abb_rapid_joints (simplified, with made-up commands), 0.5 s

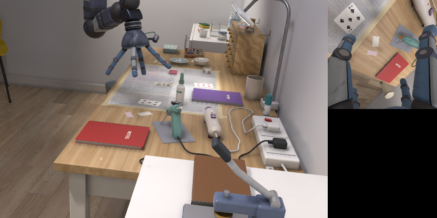R joints 74 -8 135 -2 -108 48, 84 -288 908, 8 -31 -95, -51 -83 23, 150, tips 0 -86 147, 108 0 135, 0 86 147, -114 0 129. Torso joints 509. Base. Camera -374 -1506 1281, 39 85 -36, 92 -39 7
MoveAbsJ [73.8,-8.4,134.7,-1.8,-107.6,47.7], v10, fine, tool0;
g_MoveTo 150.1;
Set_thumb [0.0,-85.9,146.8];
Set_index [107.8,0.1,135.0];
Set_middle [0.1,85.8,146.8];
Set_ring [-114.3,0.0,129.1];
Set_torso [509.1];
Set_base [0.0,0.0,0.0];

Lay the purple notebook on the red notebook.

MoveAbsJ [48.4,-6.8,138.2,-1.2,-113.4,72.4], v300, fine, tool0;
g_MoveTo 149.8;
Set_thumb [0.0,-86.2,147.3];
Set_index [111.7,0.1,131.5];
Set_middle [0.1,86.4,147.1];
Set_ring [-113.6,0.0,129.6];
Set_base [-0.1,0.0,0.0];
